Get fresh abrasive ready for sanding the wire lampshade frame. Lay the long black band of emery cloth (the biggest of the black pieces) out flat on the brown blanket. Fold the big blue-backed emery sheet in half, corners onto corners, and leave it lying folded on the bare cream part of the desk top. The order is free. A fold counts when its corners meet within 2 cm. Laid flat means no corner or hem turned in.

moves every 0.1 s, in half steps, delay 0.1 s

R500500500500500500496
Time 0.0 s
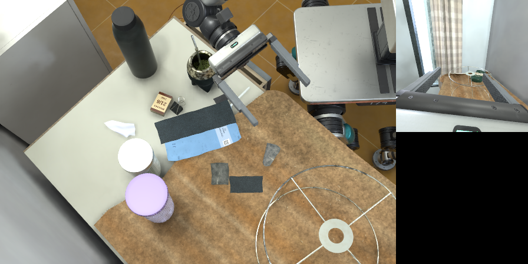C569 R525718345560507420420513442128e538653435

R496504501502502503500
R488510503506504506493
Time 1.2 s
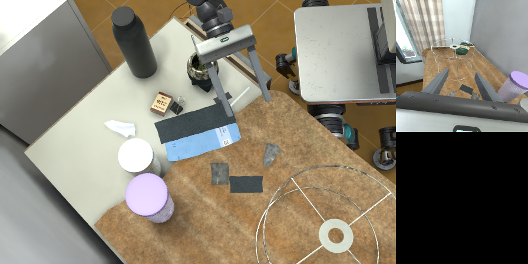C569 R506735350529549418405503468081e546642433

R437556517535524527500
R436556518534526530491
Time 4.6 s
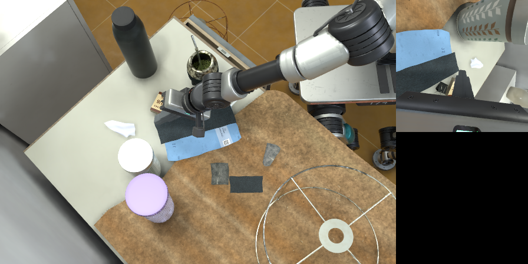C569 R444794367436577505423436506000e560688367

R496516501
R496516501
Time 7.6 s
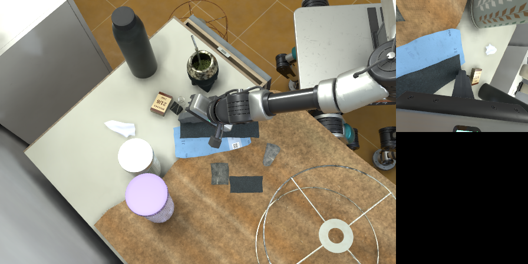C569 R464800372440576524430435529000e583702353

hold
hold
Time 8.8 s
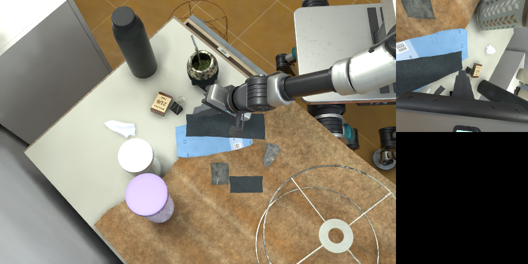C569 R475792372438577514424437516000e580673359

R574488478501450497500
R573486473501448497500
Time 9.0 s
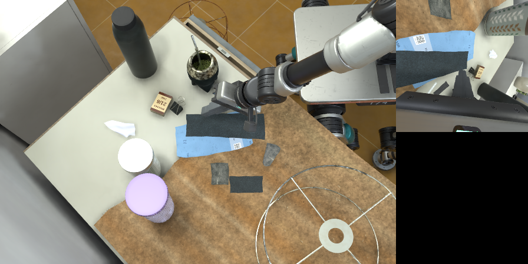C569 R482791371438578505422437502000e572661368

R572488474498448497500
R572492474498448497500
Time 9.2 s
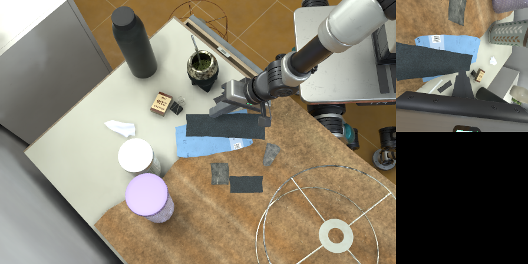C569 R486790370438578498422438494000e566654377

R572494479497450495500
R573496480498450494500
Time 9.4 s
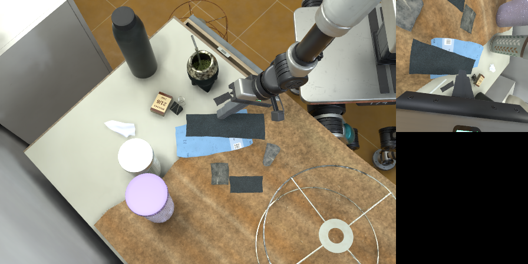C569 R493790368440579487423439481000e562650383

R573496483499450496500
R574498485499450496500
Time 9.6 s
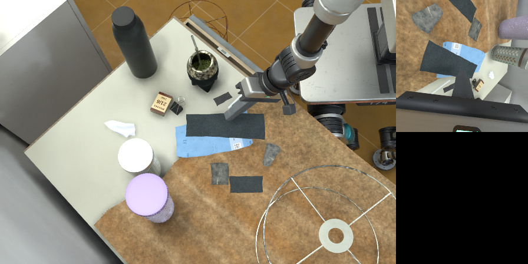C569 R499789367443580480426439471000e560648388

R574498485499450496500
R574500485499450496500
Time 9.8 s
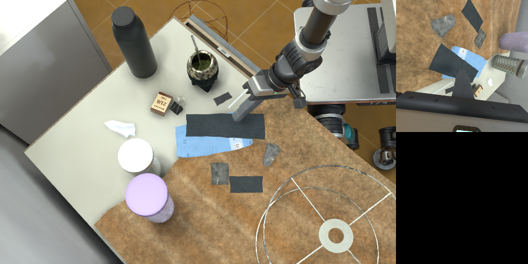C569 R503789366446580474429440463000e558646393

R573506483499452496500
R569516485499454496500
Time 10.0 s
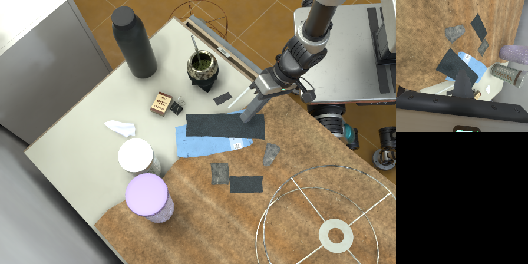C569 R509789364450580467434440454000e556645396

R553536489499466496500e468526516
R534554494498478497500e464546500
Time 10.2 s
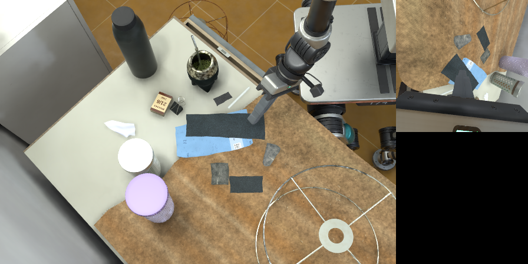C569 R514792363456581461440441446000e554646398

R517556496499488498500
R507546500
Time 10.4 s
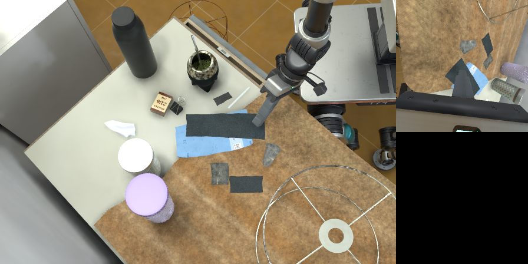C569 R516796363457581460441441445000e551650398

R503528501
hold
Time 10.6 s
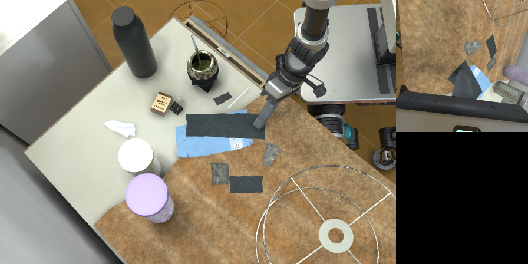C569 R516798363458581459441441444000e550653397

hold
hold
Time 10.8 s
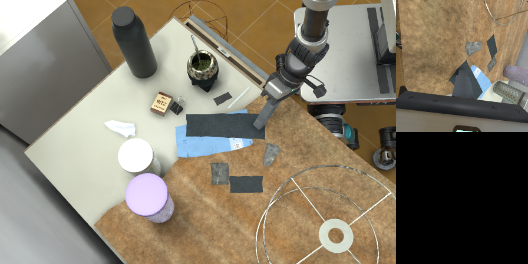C569 R516798363457581459442441444000e549653397

hold
R501506502
R514504503
R533504502
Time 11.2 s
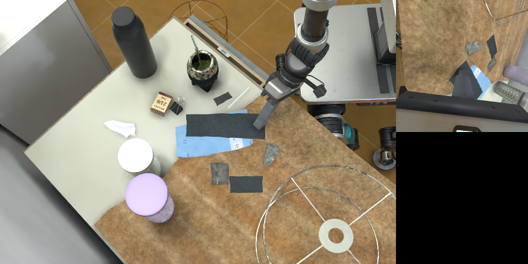C569 R516798363457581459442441445000e549653397

R560504504502502499500
R586504503
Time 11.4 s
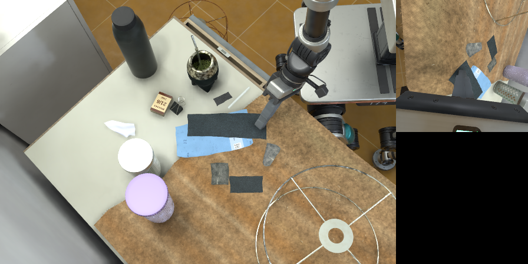C569 R519798363457580459442441445000e550653395

R605504500501504497500
R615504496501508497500
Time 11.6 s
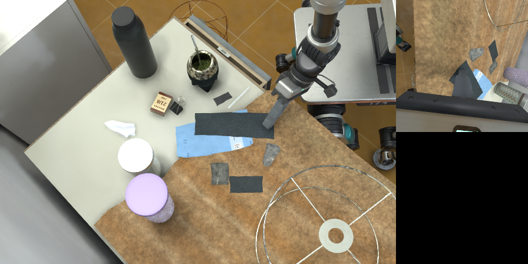C569 R526798363457580459441441445000e552653393

R618504487501512497500
R617504478502516499500
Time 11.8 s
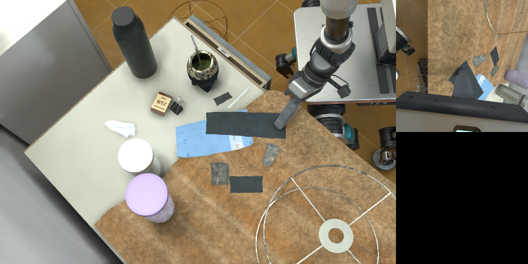C569 R535798363456581460439441447000e555654388

R612504467503524498500
R603504456503530498500
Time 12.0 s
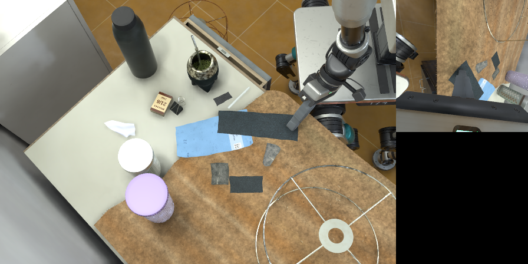C569 R545798360453581464436441451000e560655382

R587504447502538499500
R570504439502542499500
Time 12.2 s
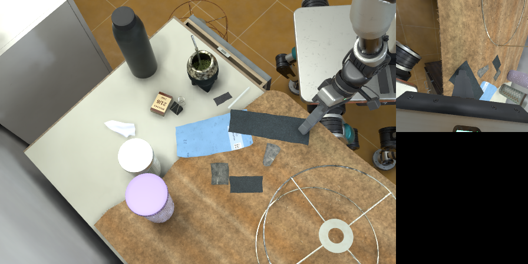C569 R550798357451581468432441456000e567655376

R556504432502546499500
R547504426501548497500
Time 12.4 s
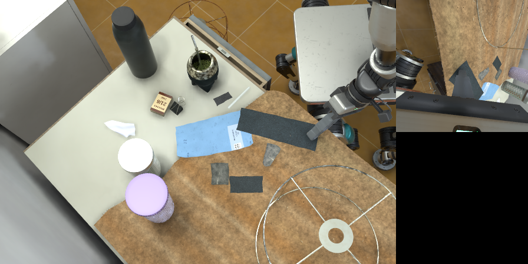C569 R555798351446581476427441466000e573655371

R541504420501550497500
R535504419499550498500
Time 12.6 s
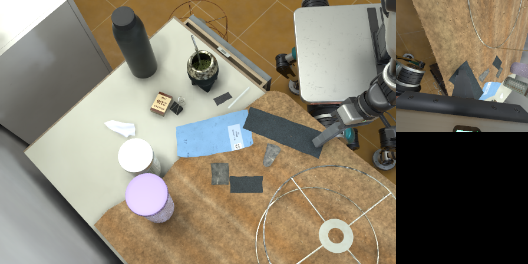C569 R557798346444581481424441474000e579655368

R532504424499546498500
R527504432499540498500
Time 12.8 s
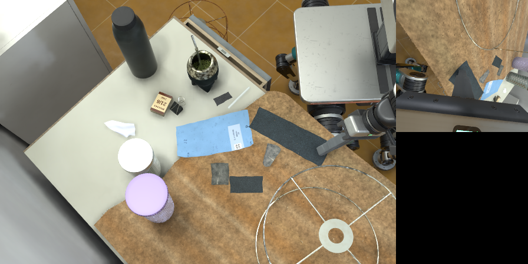C569 R559798340442580489421441484000e583656365

R521504445501530497500
R516504458501522497500
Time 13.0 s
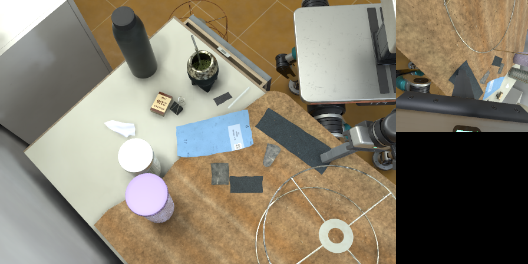C569 R561798336441581494420441492000e585658363

hold
hold
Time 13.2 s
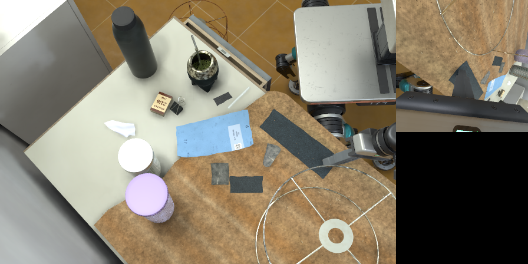C569 R561798334441581497419441495000e586659362

hold
R504504495
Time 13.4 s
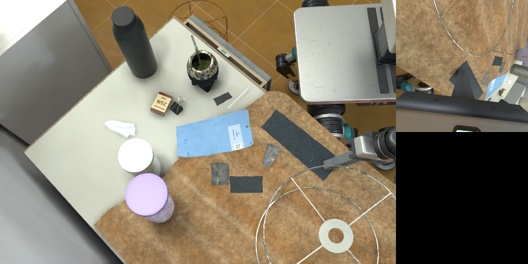C569 R562798333441581498419441496000e586659362

R505504497499500498500
hold
R503500498
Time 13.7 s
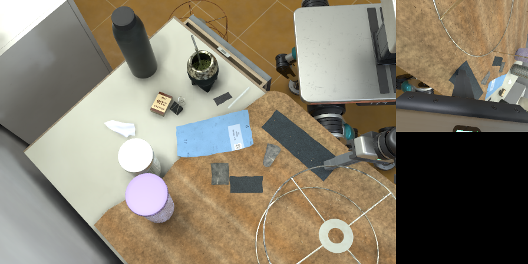C569 R562798333441581498419441496000e586659362

R503486498
R498466501501500497510
R477448513499500491507
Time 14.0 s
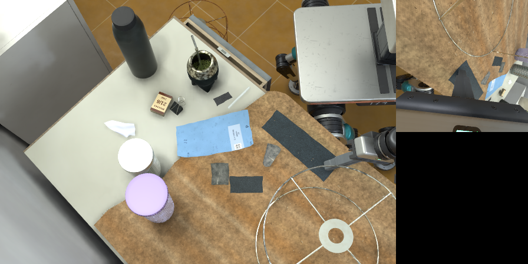C569 R562797333442581498419442496004e586658363

R450438526501498483506
R420452543502498474500
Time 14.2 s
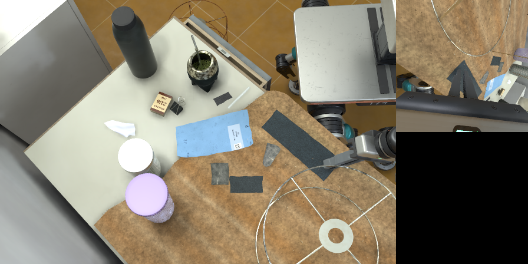C569 R560793334443582497418443496004e583652367

R399474554502496467510
R386492563502496463500
